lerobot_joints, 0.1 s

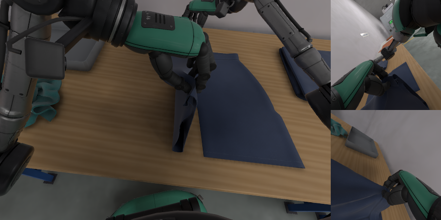R joints 61 43 -36 81 76 -58 -23, 666 -219 125, 20 15 -97, 74 62 25, 0, tips 17 45 122, 21 59 125, 4 59 124, -12 54 122, -27 56 110. L joints 55 13 -38 124 81 -84 -15, 317 -100 240, -7 -37 -93, 15 91 -38, 0, tips 16 -40 123, 21 -56 125, 4 -56 125, -13 -51 121, -28 -52 110. Torso joints 211. Base. Head -12 48. Camera 148 -10 446, 52 -14 -84, -20 -98 4
{"right_j1.pos": 60.8, "right_j2.pos": 43.4, "right_j3.pos": -36.2, "right_j4.pos": 80.5, "right_j5.pos": 76.2, "right_j6.pos": -58.5, "right_j7.pos": -23.4, "right_grip.pos": 0, "right_thumb_x.pos": 16.6, "right_thumb_y.pos": 44.8, "right_thumb_z.pos": 121.5, "right_index_x.pos": 21.2, "right_index_y.pos": 58.7, "right_index_z.pos": 124.7, "right_middle_x.pos": 3.8, "right_middle_y.pos": 58.5, "right_middle_z.pos": 124.1, "right_ring_x.pos": -12.2, "right_ring_y.pos": 54.4, "right_ring_z.pos": 121.9, "right_little_x.pos": -27.3, "right_little_y.pos": 56.4, "right_little_z.pos": 109.6, "left_j1.pos": 54.9, "left_j2.pos": 13.0, "left_j3.pos": -38.1, "left_j4.pos": 123.8, "left_j5.pos": 81.2, "left_j6.pos": -83.8, "left_j7.pos": -14.8, "left_grip.pos": 0, "left_thumb_x.pos": 15.5, "left_thumb_y.pos": -40.4, "left_thumb_z.pos": 122.8, "left_index_x.pos": 20.7, "left_index_y.pos": -55.9, "left_index_z.pos": 125.3, "left_middle_x.pos": 4.5, "left_middle_y.pos": -55.8, "left_middle_z.pos": 125.1, "left_ring_x.pos": -12.8, "left_ring_y.pos": -50.9, "left_ring_z.pos": 121.5, "left_little_x.pos": -27.5, "left_little_y.pos": -52.3, "left_little_z.pos": 109.6, "t1.pos": 211.0, "forward.pos": 0.0, "left.pos": 0.0, "turn_left.pos": 0.0, "pan.pos": -11.9, "tilt.pos": 47.9}

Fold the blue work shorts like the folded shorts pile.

{"right_j1.pos": 60.8, "right_j2.pos": 43.4, "right_j3.pos": -36.3, "right_j4.pos": 80.5, "right_j5.pos": 76.2, "right_j6.pos": -58.4, "right_j7.pos": -23.4, "right_grip.pos": 0, "right_thumb_x.pos": 17.2, "right_thumb_y.pos": 52.5, "right_thumb_z.pos": 118.5, "right_index_x.pos": 20.6, "right_index_y.pos": 50.7, "right_index_z.pos": 121.7, "right_middle_x.pos": 4.0, "right_middle_y.pos": 56.4, "right_middle_z.pos": 123.1, "right_ring_x.pos": -12.2, "right_ring_y.pos": 54.9, "right_ring_z.pos": 121.9, "right_little_x.pos": -27.3, "right_little_y.pos": 56.4, "right_little_z.pos": 109.6, "left_j1.pos": 54.9, "left_j2.pos": 13.0, "left_j3.pos": -38.1, "left_j4.pos": 123.8, "left_j5.pos": 81.3, "left_j6.pos": -83.8, "left_j7.pos": -14.8, "left_grip.pos": 0, "left_thumb_x.pos": 16.5, "left_thumb_y.pos": -53.0, "left_thumb_z.pos": 117.8, "left_index_x.pos": 20.1, "left_index_y.pos": -45.7, "left_index_z.pos": 121.3, "left_middle_x.pos": 3.8, "left_middle_y.pos": -52.2, "left_middle_z.pos": 123.8, "left_ring_x.pos": -12.6, "left_ring_y.pos": -50.9, "left_ring_z.pos": 121.6, "left_little_x.pos": -27.5, "left_little_y.pos": -52.3, "left_little_z.pos": 109.6, "t1.pos": 211.1, "forward.pos": -10.2, "left.pos": -31.8, "turn_left.pos": 0.0, "pan.pos": -11.9, "tilt.pos": 48.0}
